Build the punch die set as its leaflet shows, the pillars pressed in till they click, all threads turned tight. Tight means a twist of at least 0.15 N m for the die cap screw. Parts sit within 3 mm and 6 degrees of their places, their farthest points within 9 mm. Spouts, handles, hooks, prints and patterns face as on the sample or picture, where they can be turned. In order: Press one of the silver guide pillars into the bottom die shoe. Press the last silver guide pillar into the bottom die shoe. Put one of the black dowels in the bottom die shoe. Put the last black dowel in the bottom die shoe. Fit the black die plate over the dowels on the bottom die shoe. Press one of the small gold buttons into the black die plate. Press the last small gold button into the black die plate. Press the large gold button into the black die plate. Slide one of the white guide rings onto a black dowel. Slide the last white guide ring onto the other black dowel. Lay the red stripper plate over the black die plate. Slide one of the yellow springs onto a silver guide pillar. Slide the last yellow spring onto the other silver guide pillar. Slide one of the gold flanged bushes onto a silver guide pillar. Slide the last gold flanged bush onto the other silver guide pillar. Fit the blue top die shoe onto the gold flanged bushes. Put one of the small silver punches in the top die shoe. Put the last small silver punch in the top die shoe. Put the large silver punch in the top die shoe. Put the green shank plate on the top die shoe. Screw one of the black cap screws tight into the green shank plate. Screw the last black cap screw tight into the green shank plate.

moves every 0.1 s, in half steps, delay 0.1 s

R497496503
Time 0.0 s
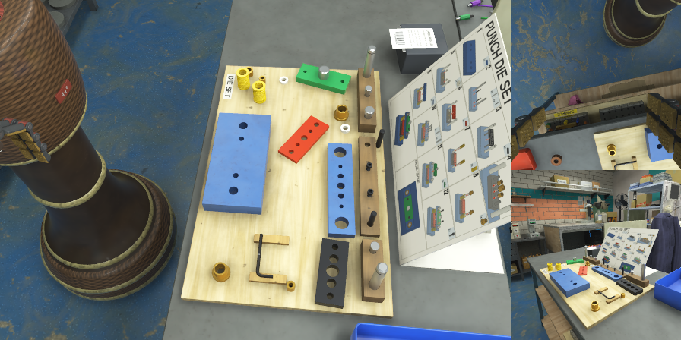C557 R394654341500600501528500596132e357509405

B502499500
B507496500
B514491500
B520487500
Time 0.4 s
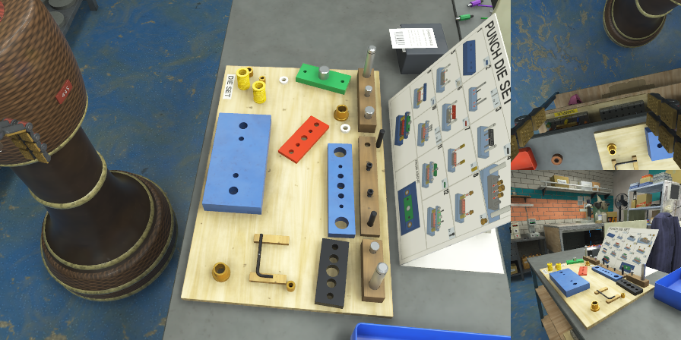C557 R395653339500600500528500596132e359510402

B526483500
B531480500
B536478500
R497496503 B538476500
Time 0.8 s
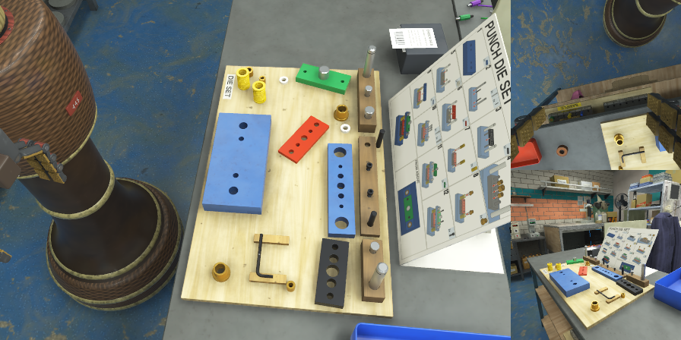C557 R406654327500600501528499596132e370510391

B540475500
B540475500
B539475500
B536477500
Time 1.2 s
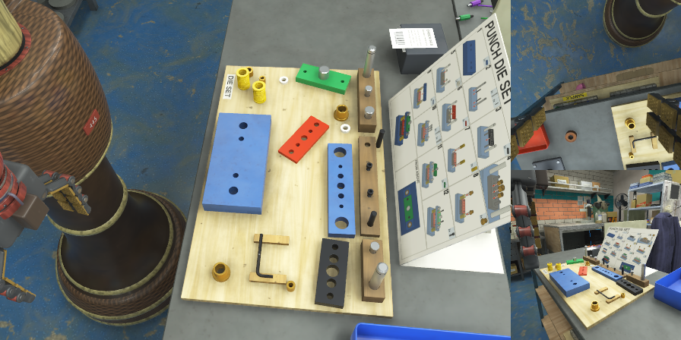C557 R419654312500600501528499596132e382509376

B533479500
B529482500
B523486500
B516490500
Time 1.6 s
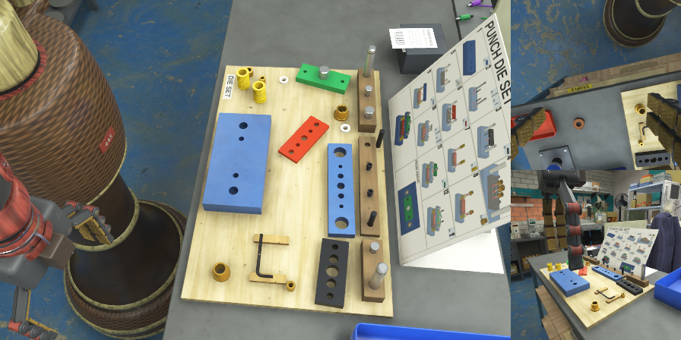C557 R429654301500600501528499596132e392509366

B509494500
hold
hold
hold
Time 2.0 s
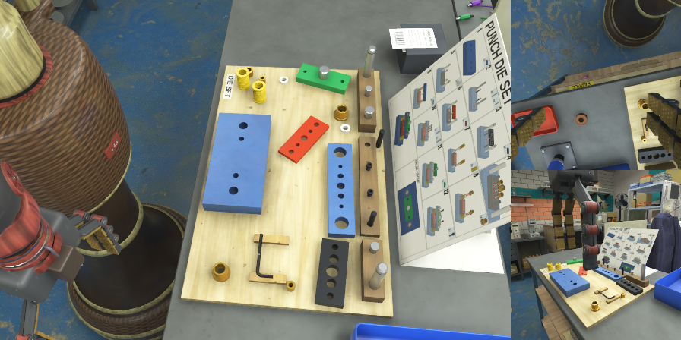C557 R430653299500600501528499596132e393509364

hold
hold
R517502504500500500460
R536506510499500499460
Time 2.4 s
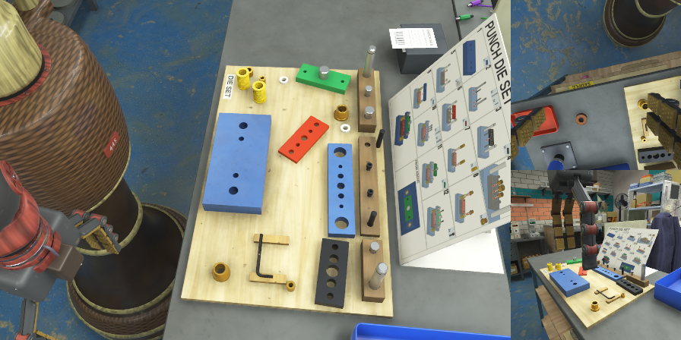C557 R432654299500600501528499596132e395510363

R563514519499500499460
R587520524
R604526525
R612528525500500500460
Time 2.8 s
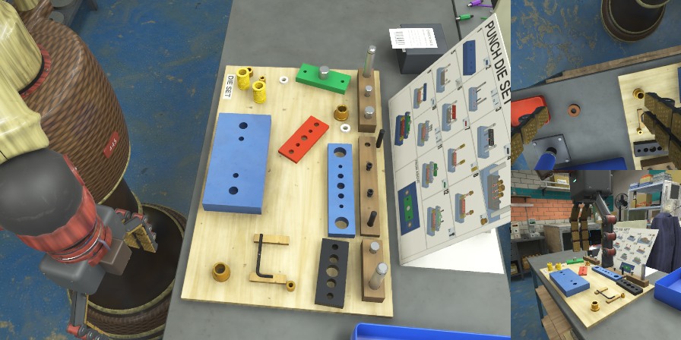C557 R449659303499600500528500596119e404514362

R612530525499500499460
R612528525500498497460
R611526526500498497460
R613526527500500497460
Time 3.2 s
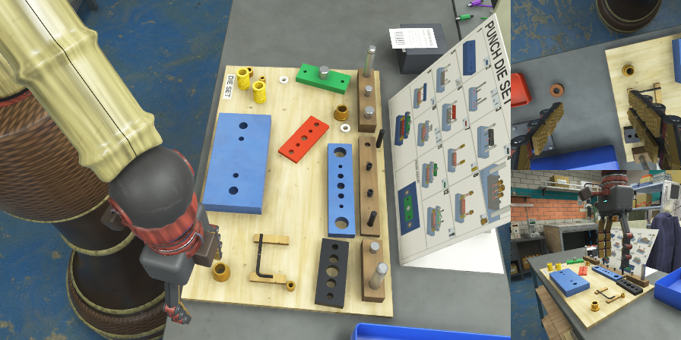C557 R474666308499600500528500596083e419522360

R613528527500500497460
R613530527500500497462
R613528527
R612528525
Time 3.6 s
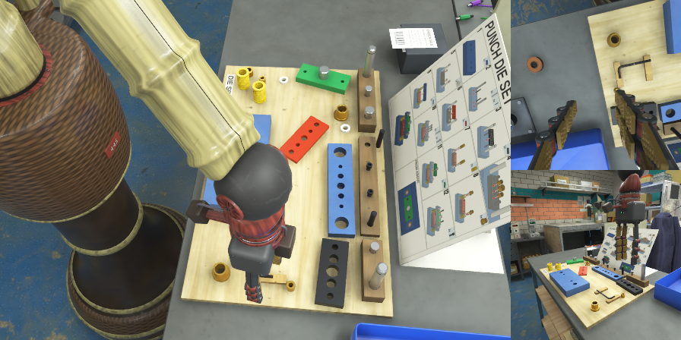C557 R498673313499600500528500596046e435533360

R612526525
R612528525
R613526527
R611528526
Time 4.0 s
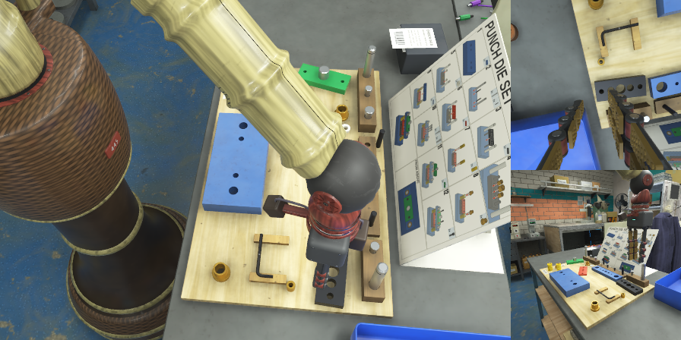C557 R523679318499600500528500596036e449548361

R605526523
R592524521
R569516516
R543508509
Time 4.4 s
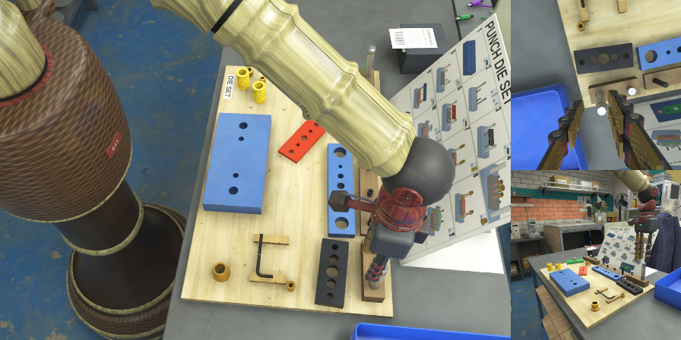C557 R543685322499600500528500596036e460563363

R518500505
hold
hold
hold
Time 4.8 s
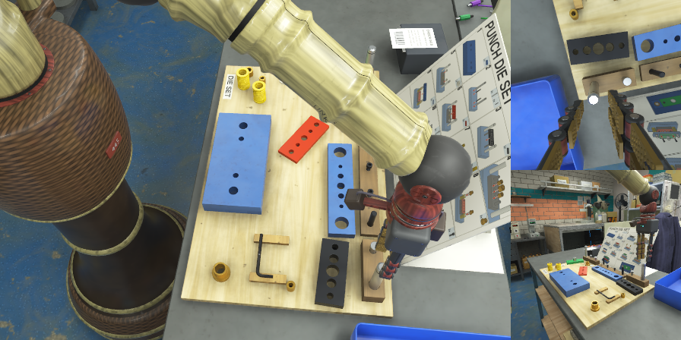C557 R545686323500600500528500596036e461565363

hold
hold
R497494500
hold
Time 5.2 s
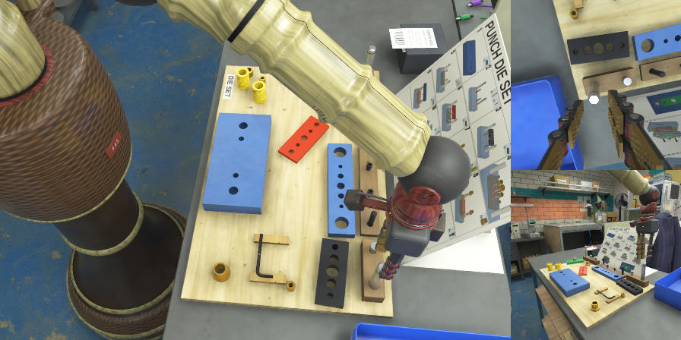C557 R546686322500600500528500596036e461565363

hold
hold
hold
R494510500
R493526498
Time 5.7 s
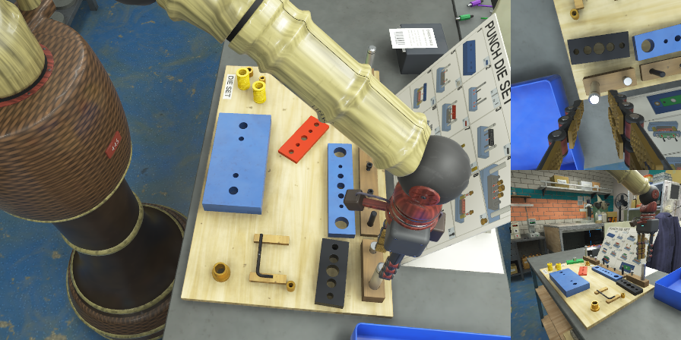C557 R545686322500600500528500596036e461566363

R493542498
R497548500
R497546503
R497536503499498499473
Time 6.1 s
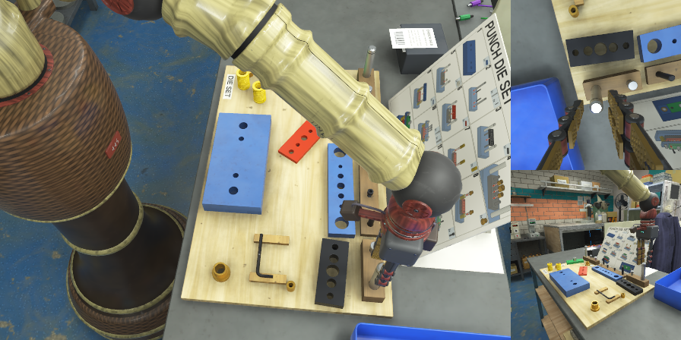C557 R545695322499600500528500596036e463572362

R497522503
R497508503
R499500501
hold
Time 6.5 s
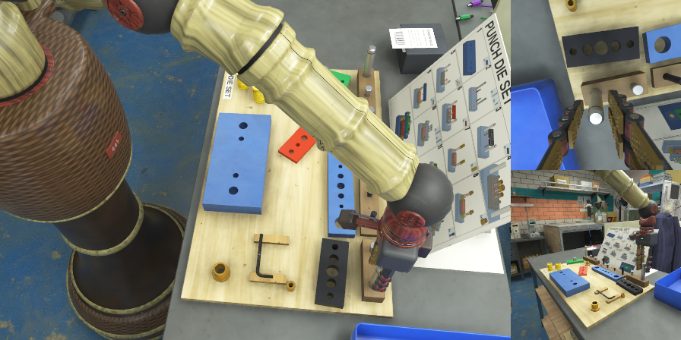C557 R545700322500600500527500596034e463574362

hold
hold
hold
hold
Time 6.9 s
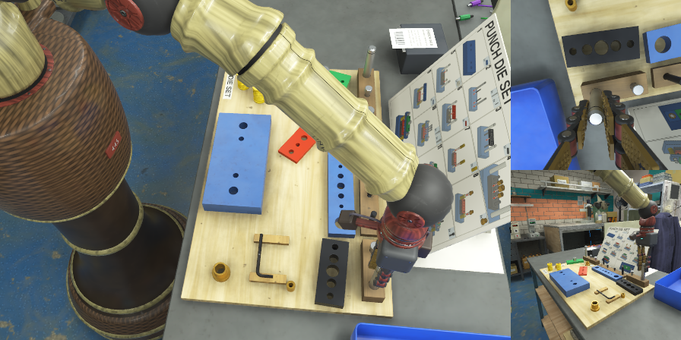C557 R545700322500600500527500596019e463575362

R496496501
R496494501
R496478501
R497456503
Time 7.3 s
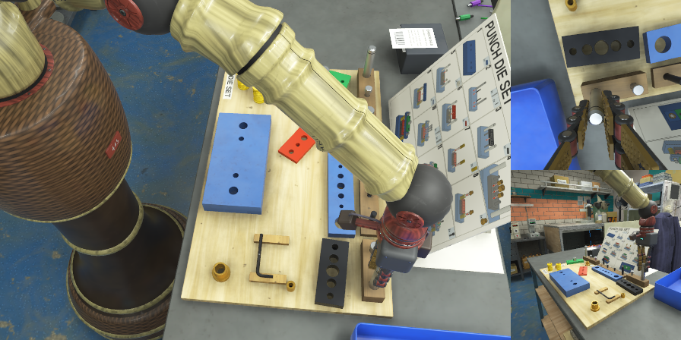C557 R545700322500600500527500596018e463574362

R499432501
R491420505
R465430527
R435448551
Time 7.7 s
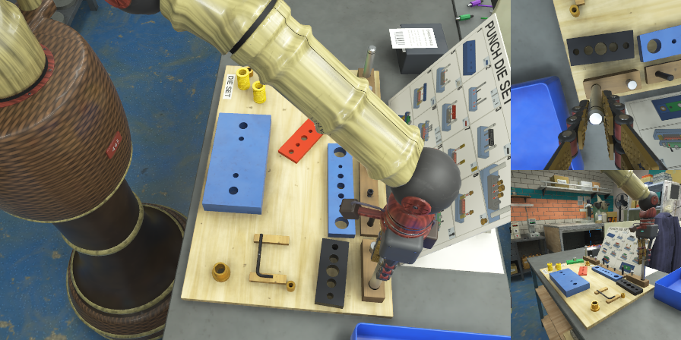C557 R544687322500600500527500596018e459561364

R412472569
R402482576
R397494580
R400494580
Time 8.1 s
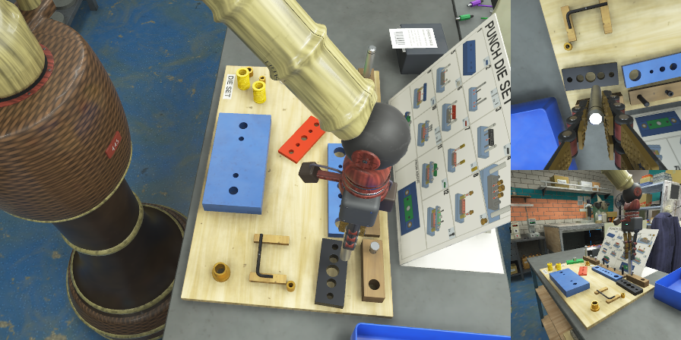C557 R525682337501600499527501596018e449542372

R399494579
R397494577
R396494579
R396494579
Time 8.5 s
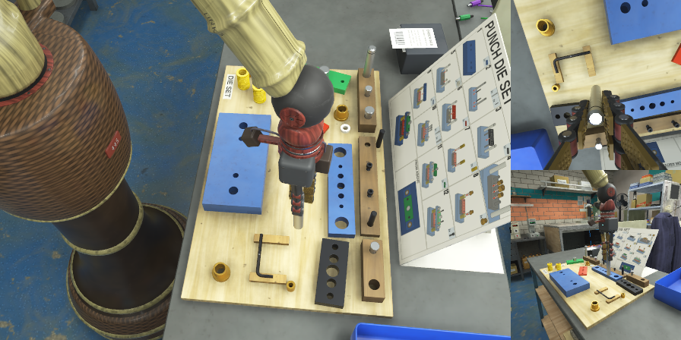C557 R504682354501600499527501596018e439529381

R399492579
R402494576
R412502567
R428510552
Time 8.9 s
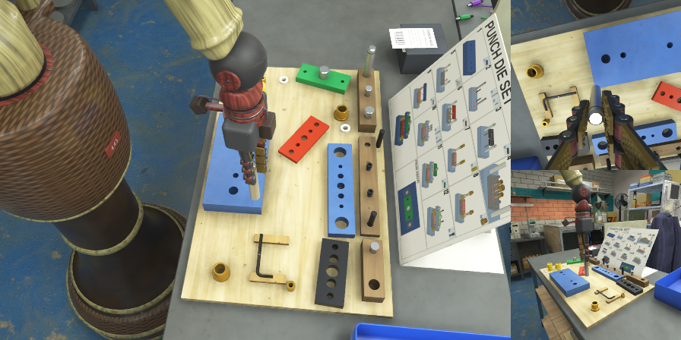C557 R483682371501600499527501596018e429521389

R456518532
R481522512
R496516501
hold
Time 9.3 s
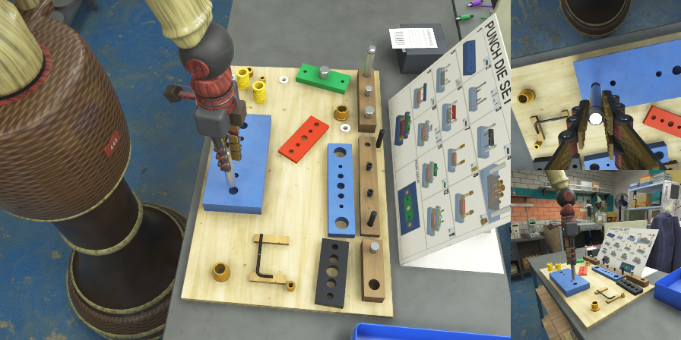C557 R475686377500600500527500596018e430523390

hold
hold
R494494500
hold
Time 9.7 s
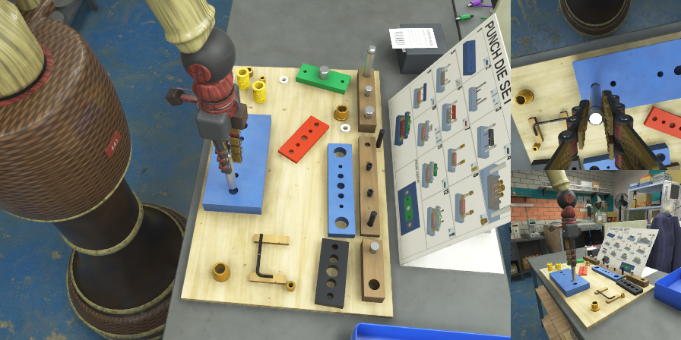C557 R475686377500600500527500596018e430522390

R497496497
hold
hold
hold
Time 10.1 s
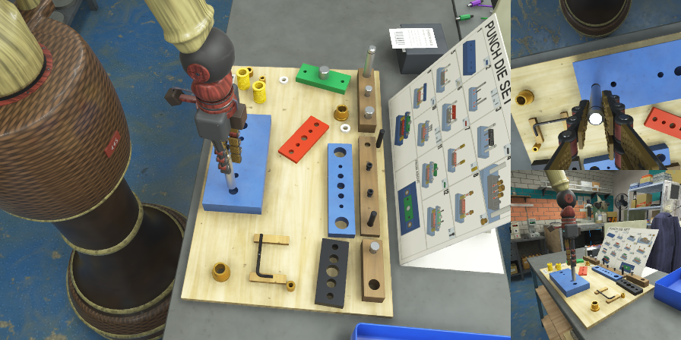C557 R475687377500600500527500596018e430523390

R499508499501500501500
R500518497
R500520497
R499512499
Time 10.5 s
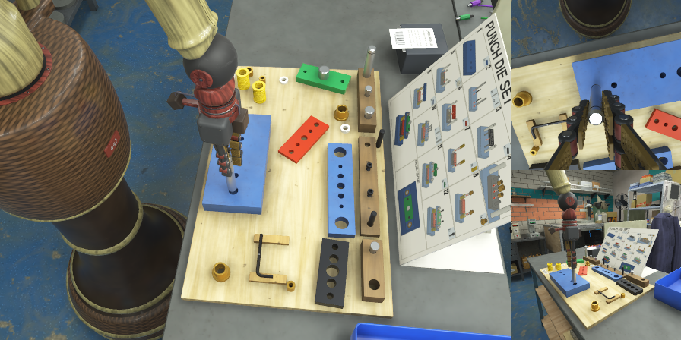C557 R475690376499600500527500596018e433525389

R497508500
R496506498
hold
R499498499
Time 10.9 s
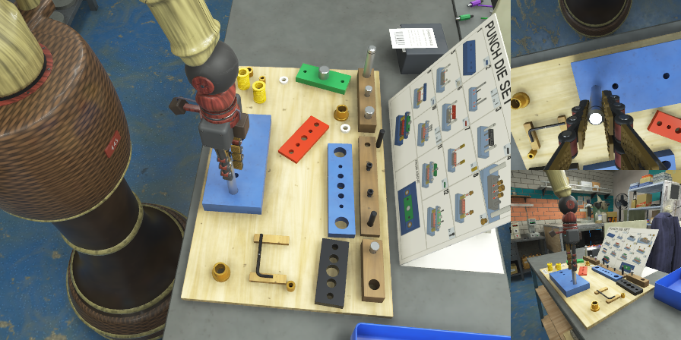C557 R475692376499600500527500596018e434527389

hold
hold
hold
hold
R497502500
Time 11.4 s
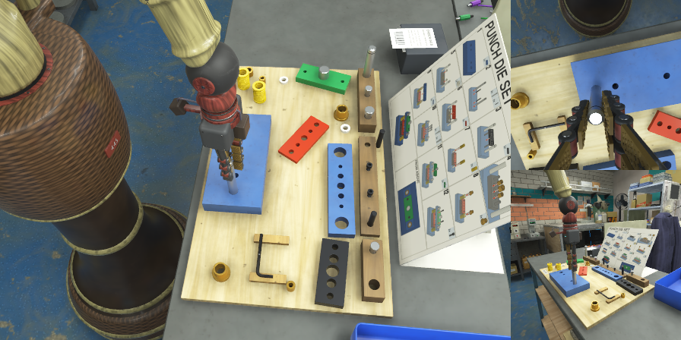C557 R475693376499600500527500596018e434527389

R497510500
R497514500
R499512499
R496512498
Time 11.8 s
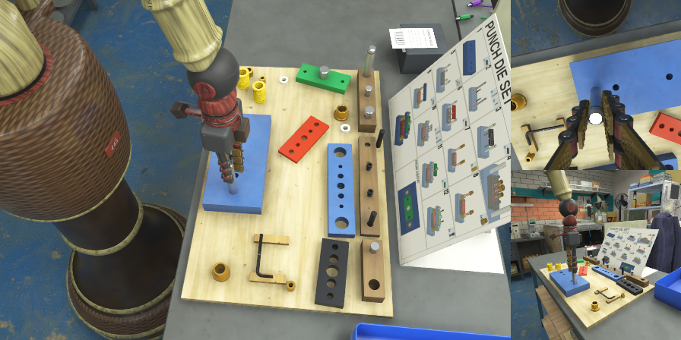C557 R475696376499600500527500596018e437529388

R494512500
R492514500
R492516500
R492518500
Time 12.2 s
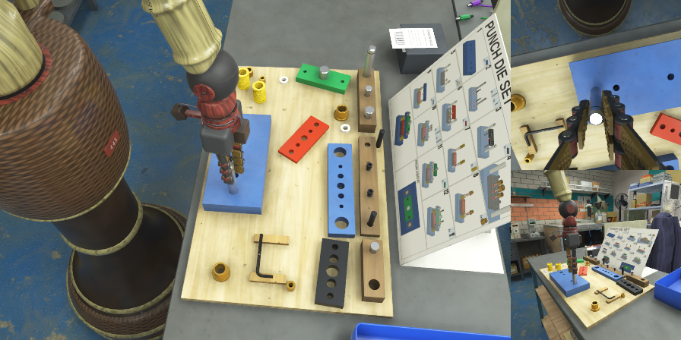C557 R475696376500600500527500596018e437530388

hold
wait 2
R494506500
R497500500501500501512
R497498500
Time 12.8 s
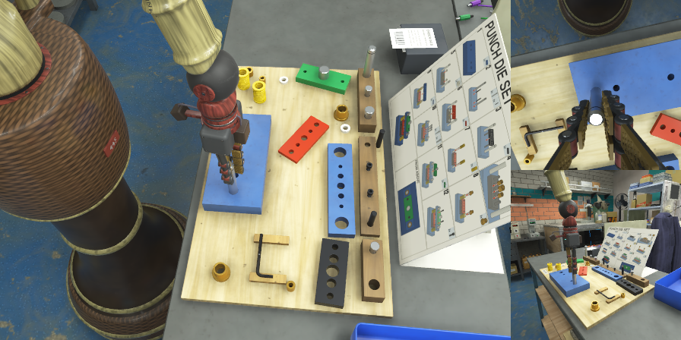C557 R475696376499600500527500596018e437530388

hold
hold
hold
R496496498
